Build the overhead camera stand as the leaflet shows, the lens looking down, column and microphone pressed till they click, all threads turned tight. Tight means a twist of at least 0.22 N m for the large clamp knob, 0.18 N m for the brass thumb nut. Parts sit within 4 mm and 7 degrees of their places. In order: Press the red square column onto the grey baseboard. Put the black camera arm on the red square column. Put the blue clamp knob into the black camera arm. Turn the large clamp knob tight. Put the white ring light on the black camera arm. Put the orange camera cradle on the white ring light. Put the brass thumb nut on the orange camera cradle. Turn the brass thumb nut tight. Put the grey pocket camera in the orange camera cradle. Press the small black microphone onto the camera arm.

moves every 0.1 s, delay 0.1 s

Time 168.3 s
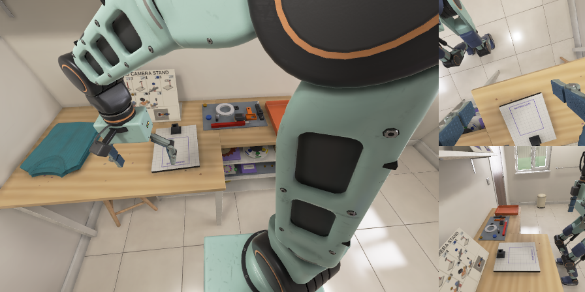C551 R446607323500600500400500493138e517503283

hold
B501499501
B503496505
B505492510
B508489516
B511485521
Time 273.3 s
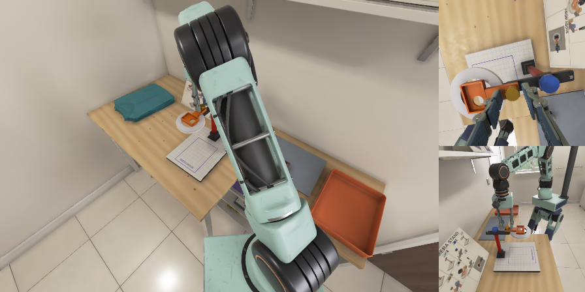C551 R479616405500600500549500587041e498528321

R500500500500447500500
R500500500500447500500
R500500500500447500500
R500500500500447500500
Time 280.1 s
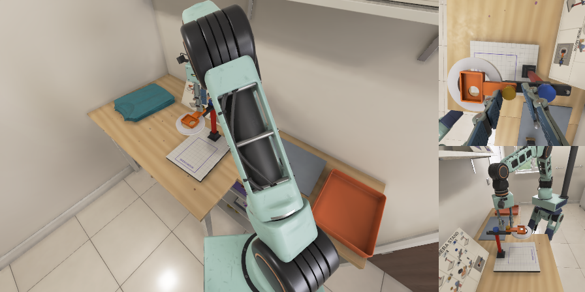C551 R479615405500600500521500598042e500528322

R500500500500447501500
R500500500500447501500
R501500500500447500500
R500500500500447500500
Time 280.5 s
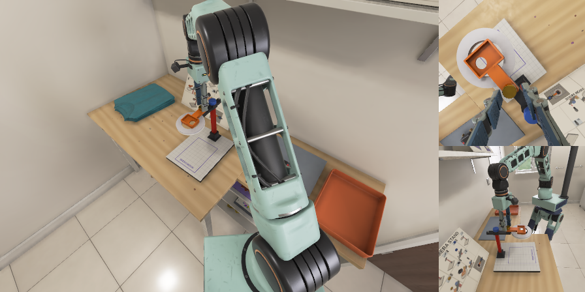C551 R479615405500600499444501583042e504527323

R500500500500448500500
R500500500500447500500
R500500500500446501500
R500501501500447501500
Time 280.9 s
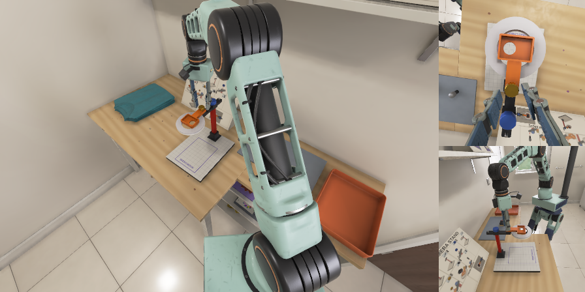C551 R479615405501600500401501517042e509527325

R500501500500447500500
R499500500500447500500
R500500500500447500500
R501500500500447500500
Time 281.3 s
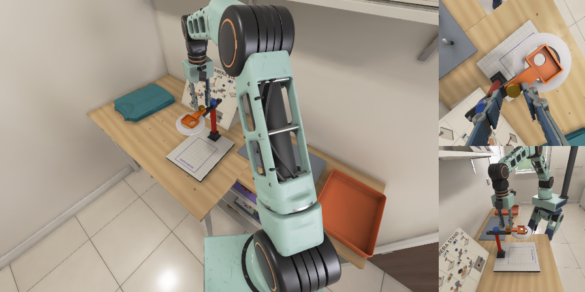C551 R479615405501600500420500440042e513527327

R500500500500447500500
R500500500500447500500
R500500500500447500500
R500500500500447500500
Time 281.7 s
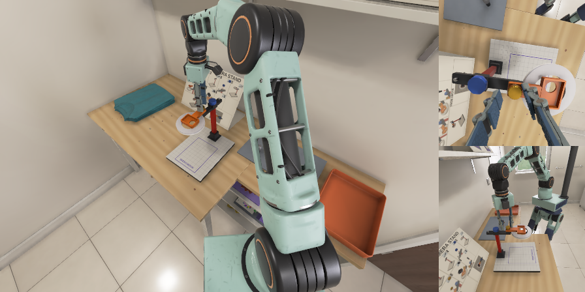C551 R479615405501600500487500401042e517528328

R500500500500447500500
R500500500500447500500
R500500500499447500500
R500500500499447500500
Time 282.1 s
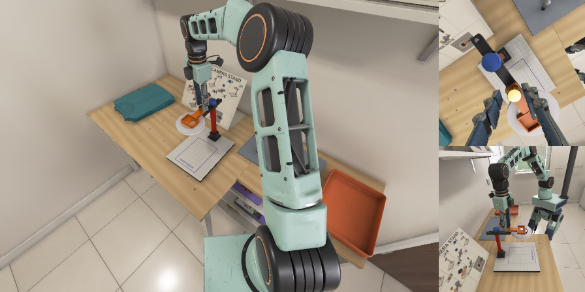C551 R479615405501600500562500422042e521529330

R500501500500459501500
R500500500500479501500
R500500500
hold
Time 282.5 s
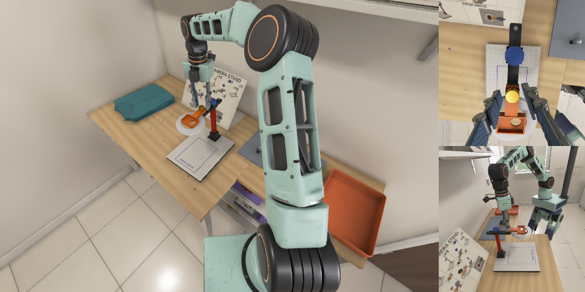C551 R479615406501600500595499469042e525530332

hold
R499501497
R498501495500500500460
R498501497
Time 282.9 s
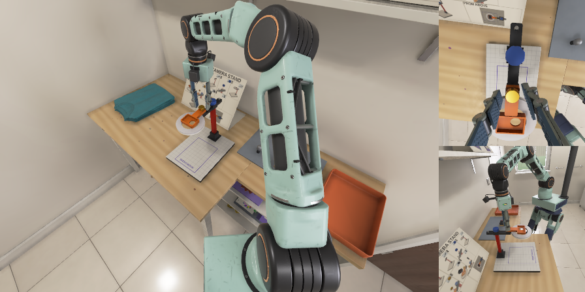C551 R479616405500600500595499469042e525530331

hold
R500500500
R500500500
hold
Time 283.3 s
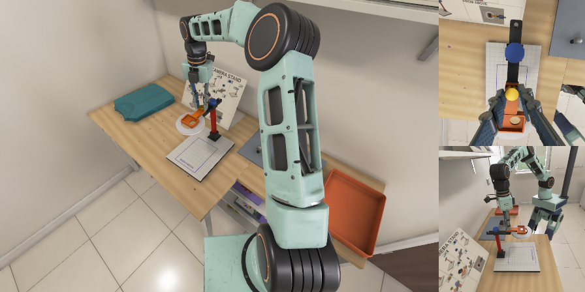C551 R479616404500600500595499469026e525529331

R500500500500504500500
R500501500500523500500
R500501500500543499500
R500501500500551499500
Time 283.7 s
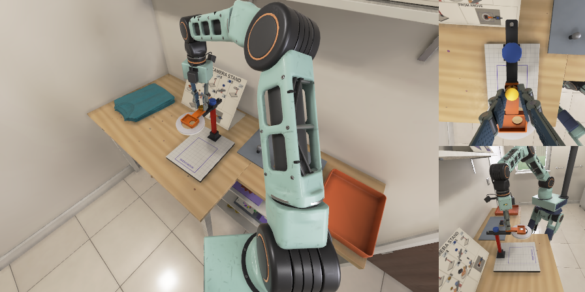C551 R479616404500600500590500456026e524529331

R500502500500552499500
R501501500499553499500
R501501500499553499500
R500501500499554499500
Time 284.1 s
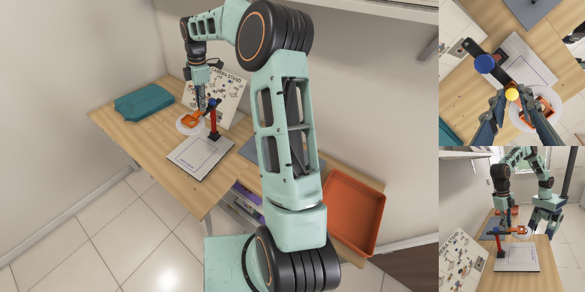C551 R479616404500600500532500405026e520527329

R500501499499553500500
R500501500499552500500
R500501500499553500500
R500501500499553500500
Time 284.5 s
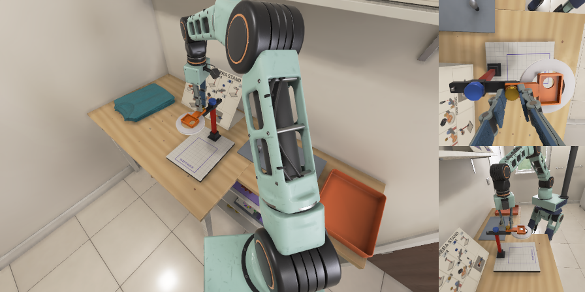C551 R479616404501600500453500412026e515527327

R500501499499553500500
R500501500500553500500
R500501500500553500500
R500501500500553500500
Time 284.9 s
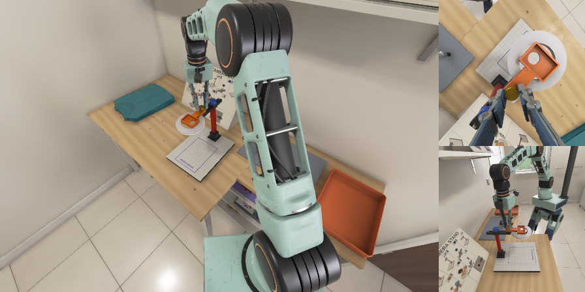C551 R479616404500600500404500472026e511526325

R500501500500553500500
R500501500499553499500
R500501501499552499500
R500501500500553499500
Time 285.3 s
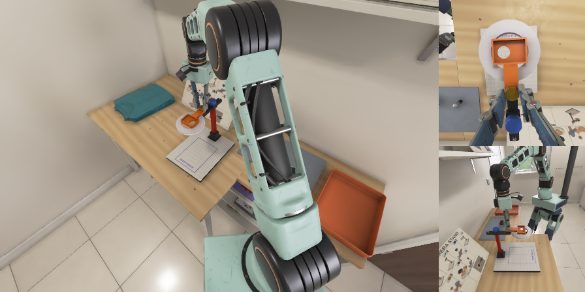C551 R479616404500600500413500550026e506526323

R501501500500554499500
R501501500499554499500
R500501500499552500500
R500501500499553500500
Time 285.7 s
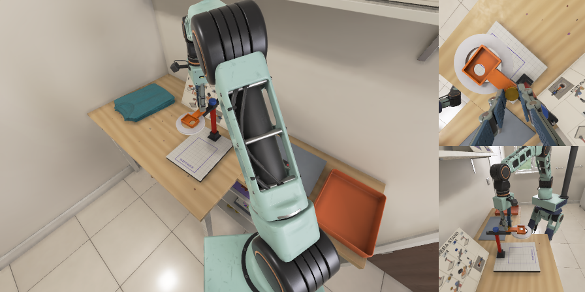C551 R479616404500600500476500597026e502527322

R500501499499554499500
R500501500499554499500
R500501500499549500516
R500501500500530500500
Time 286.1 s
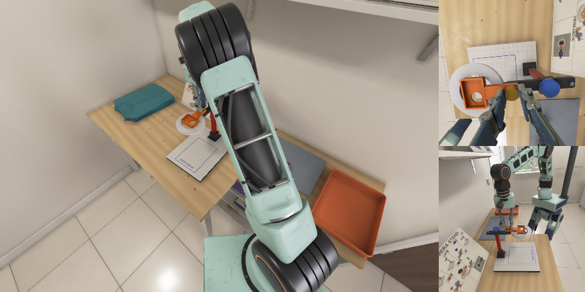C551 R479616404501600500554499584026e497528320

R500500500500511500500
hold
R500500501500496500500
R500500501500478500500
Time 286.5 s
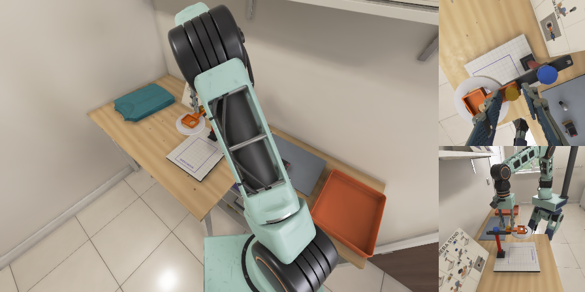C551 R479616404500600500575500567042e496528320

R500499500500458500500
R500498500500448500500
R500499500500446500500
R500500500500446500500
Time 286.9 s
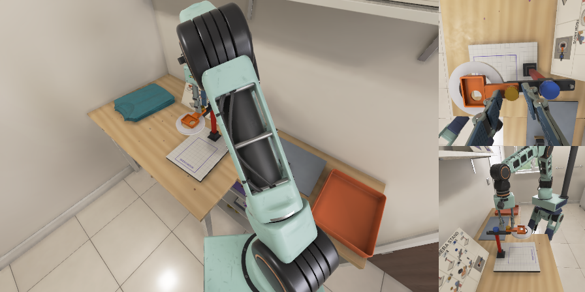C551 R479616404500600500531500595042e499528321

R500500500500447500500
R500500500500447501500
R500500500499447501500
R500500500500446500500
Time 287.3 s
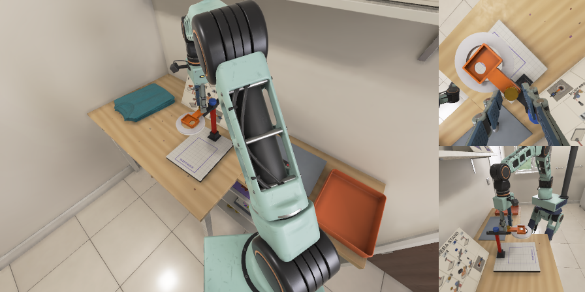C551 R479616404500600500453500588042e503527322

R500500500500446500500
R500500499500447500500
R501500500500448500500
R500500500500447500500
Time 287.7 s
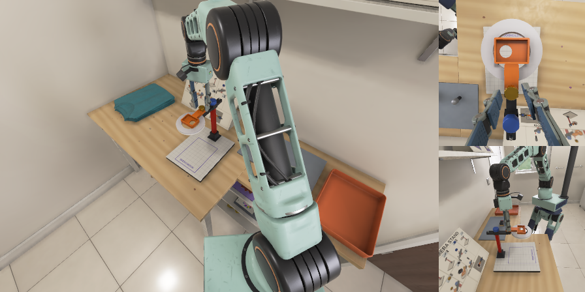C551 R479616404500600500404500526042e508526324

R500500500500447500500
R500501500500447500500
R500500500500447500500
R500500500500447500500
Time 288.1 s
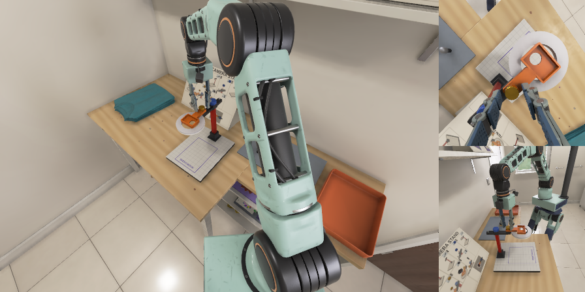C551 R479616404501600500414501449042e512526326

R500500500499447500500
R500501500499447500500
R500500500500447501500
R500500500500447501500
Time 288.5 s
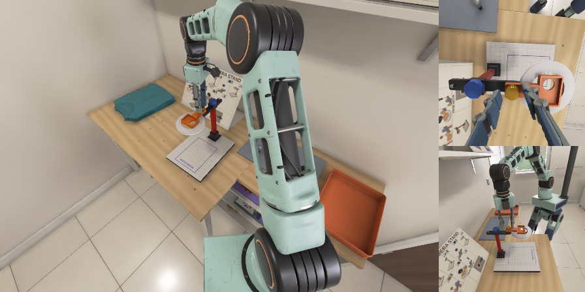C551 R479616404501600499477500403042e516527328

R500500500500447500500
R500500500500447500500
R500500500500447500500
R500500500500446500500
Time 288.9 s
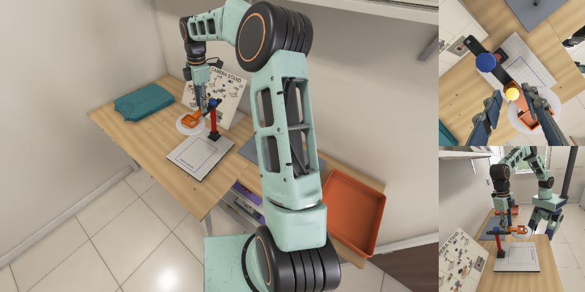C551 R479616404501600500554499416042e521528329

R500501500500451501500
R500500500500470501500
R500499500500489500500
hold
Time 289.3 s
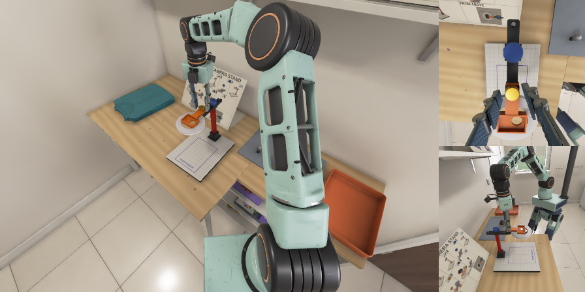C551 R479616404500600500595500467042e525529331

hold
R500501500500500500460
R500500500500500500460
R500500500500500500460
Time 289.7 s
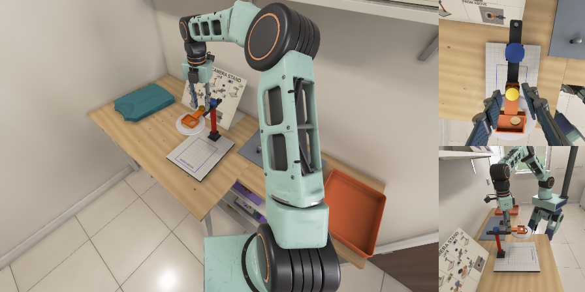C551 R479616404501600500595499469040e525530331

hold
hold
hold
R500500500500504500500
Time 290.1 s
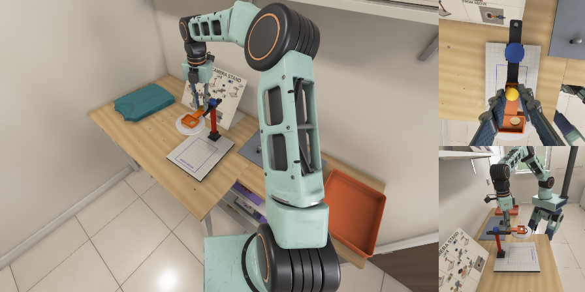C551 R479616404501600500595499469026e525530331

R500501500500523500500
R500501500500542500500
R500501500500551500500
R500501500500553499500
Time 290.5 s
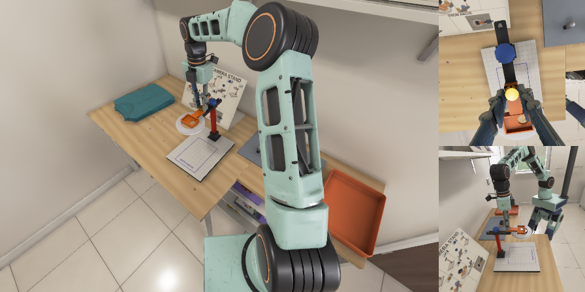C551 R479616404500600500580500440026e523529330

R500501500500554499500
R500501500499553499500
R500501500499553500500
R500501500499553500500
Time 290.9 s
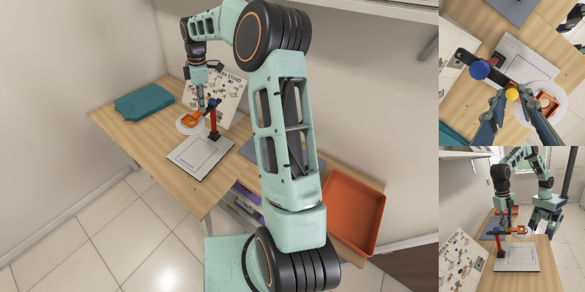C551 R479616404501600500512500401026e518527328

R501501499499553499500
R500501499499554499500
R500501500499553500500
R500501500499553500500
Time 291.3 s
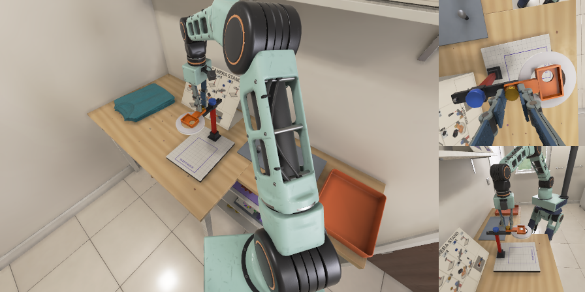C551 R479616404501600500437501423026e514526326

R500501500500553500500
R500501500500554500500
R500501500500554500500
R500501500500553500500
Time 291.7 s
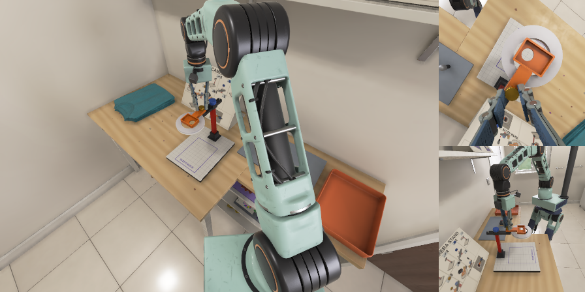C551 R479616404501600500400501492026e510526325

R500501500500552500500
R501501500500554499500
R501501500499554499500
R500501500499553499500
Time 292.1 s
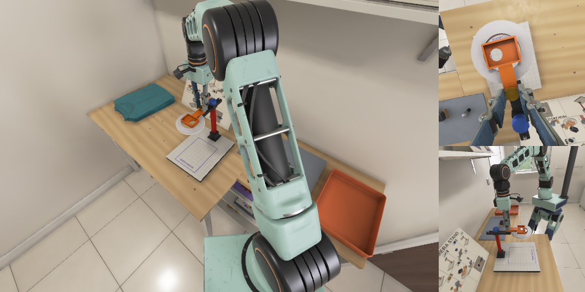C551 R479616404500600500425500567026e505526323

R500501500499553499500
R500501500500552499500
R500501500500553499500
R500501500499554500500
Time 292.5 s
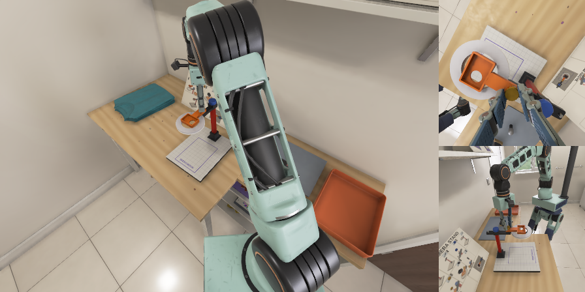C551 R479617404500600500495500600026e501527321

R500501500499553500500
R500501500499549500516e486505497
R500501499499531500500
R500501500499511500500
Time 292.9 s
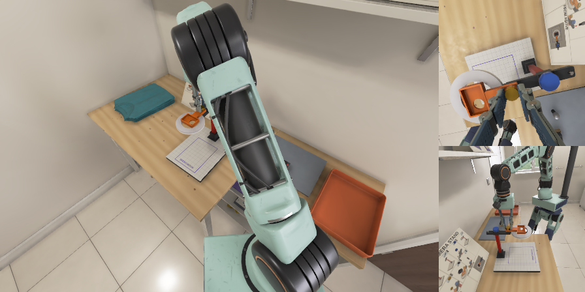C551 R479617404500600501568500574026e495528320

hold
R500500500500496500500
R499499500500477500500
R500498500500457500500
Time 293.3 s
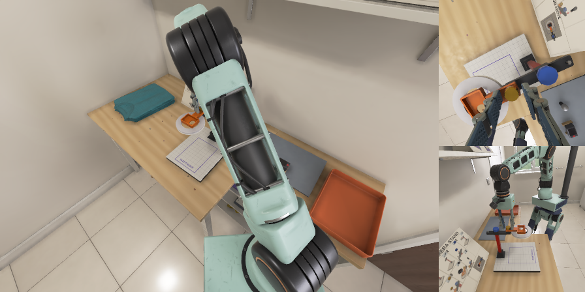C551 R479617404500600500573500568042e495529320

R501498501500447500500
R500499500500445500500
R500500500500445500500
R500500500500445500500
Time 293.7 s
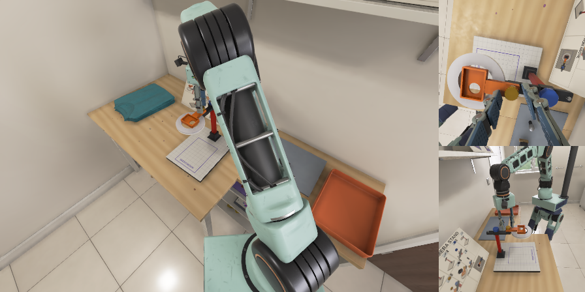C551 R479616404500600499510500600042e499528321

R500500500500446501500
R500500500500446501500
R501500500500446500500
R500500500500446500500
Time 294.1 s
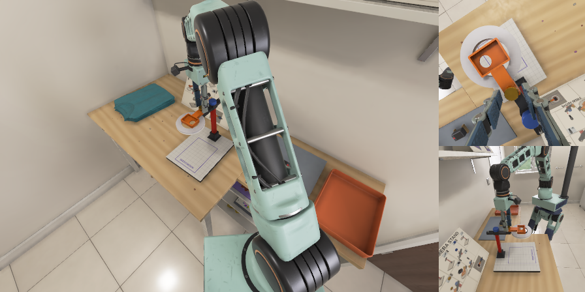C551 R479616404500600500433500575042e504527323

R500500500500445500500
R500500500500445500500
R500500499500445500500
R500500500500446500500
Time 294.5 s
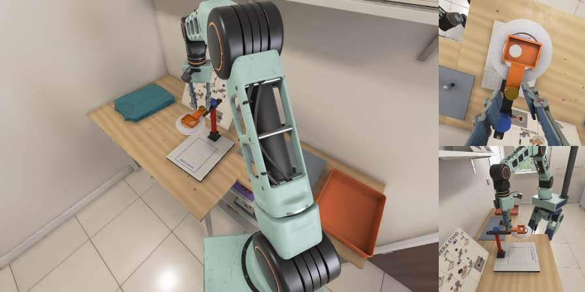C551 R479616404501600500400501502042e508526324

R500500500499446500500
R499500500499446500500
R500501500500446501500
R500500500500446501500
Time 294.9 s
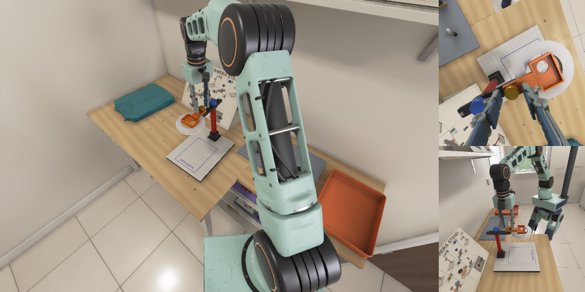C551 R479616404501600499431500428042e513527326

R500500500500445500500
R500501500500446500500
R500501500500446500500
R500500500500446500500
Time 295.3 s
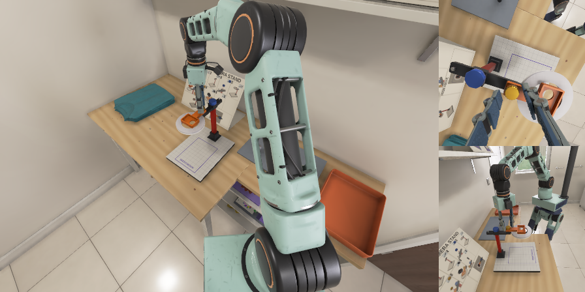C551 R479617404501600500506500400042e518527328

R500499500500446500500
R500500500500445500500
R500500500500446500500
R500500500500446500500
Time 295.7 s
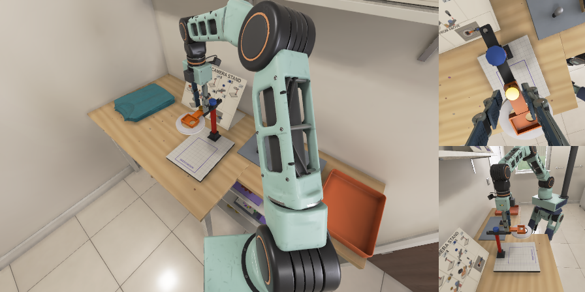C551 R479616404501600500577499437042e522528330

R501500500500447501500
R500500500499450501500
R500500500500468500500
R499501501500489500500
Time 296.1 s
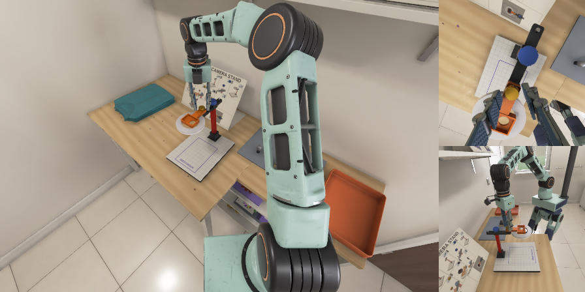C551 R479616404500600500599500511042e527530332

R500500500
hold
R500500500500501500460
R500500500500500500460
